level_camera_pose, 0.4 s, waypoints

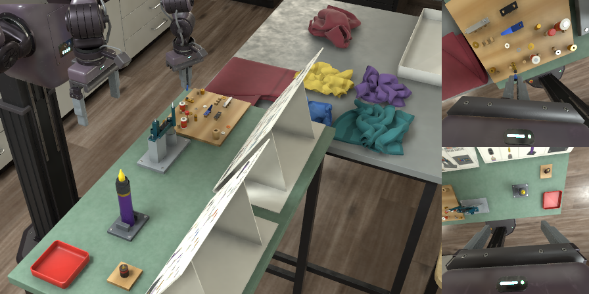R -269 719 1021, 0 100 0, -44 0 -90, 110. L -108 972 1507, 1 100 0, -81 1 -59, 6. Base. Camera 1047, 0 63 77, 100 0 0
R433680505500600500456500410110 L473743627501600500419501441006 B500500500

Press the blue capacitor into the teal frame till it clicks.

L463728595500600500419500441000
